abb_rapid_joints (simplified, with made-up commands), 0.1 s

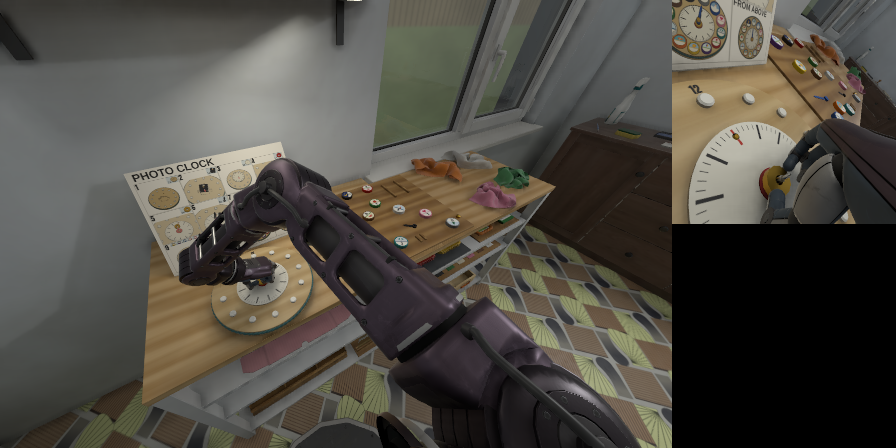R joints 101 -5 -138 76 95 -81 153, 519 -44 36, 1 -4 -100, 22 -97 4, 12, tips 14 22 91, 14 55 92, 5 37 57, -8 35 51, -18 34 46. Torso joints 609. Base. Camera 123 -42 556, 64 -37 -67, -50 -87 0
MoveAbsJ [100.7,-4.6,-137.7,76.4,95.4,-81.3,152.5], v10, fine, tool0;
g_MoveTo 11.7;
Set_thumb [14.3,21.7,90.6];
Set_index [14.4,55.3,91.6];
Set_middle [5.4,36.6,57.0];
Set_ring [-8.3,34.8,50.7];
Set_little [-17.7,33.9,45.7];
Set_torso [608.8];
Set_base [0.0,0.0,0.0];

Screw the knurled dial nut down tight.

MoveAbsJ [100.6,-4.5,-137.8,76.3,95.2,-81.1,152.3], v10, fine, tool0;
g_MoveTo 0.0;
Set_thumb [14.8,30.7,87.2];
Set_index [15.9,46.3,88.1];
Set_middle [5.4,37.1,55.5];
Set_ring [-8.3,34.8,50.0];
Set_little [-17.6,33.9,45.3];
Set_base [0.1,-0.1,0.0];
